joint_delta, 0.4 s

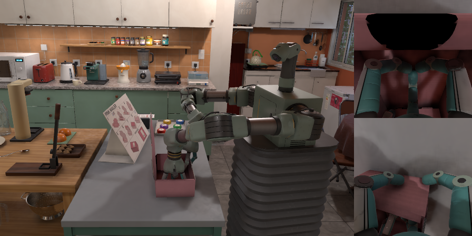R joints 85 33 -102 125 -150 100 101, 449 -124 24, 29 -3 -96, -77 59 -25, 44, tips 0 -27 134, 24 14 133, -32 17 136. L joints 95 11 -119 85 -103 73 75, 519 31 -5, 1 -1 -100, 92 40 1, 7, tips 0 13 126, 9 -6 126, -9 -5 126. Torso joints 392. Base. Camera 719 1150 693, -18 -93 -31, -98 18 2

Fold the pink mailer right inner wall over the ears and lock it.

R498502498502497501502488t500511499i490495500m501500500 L490499496499499496501509t500504506i505497505m495497505 B500500500
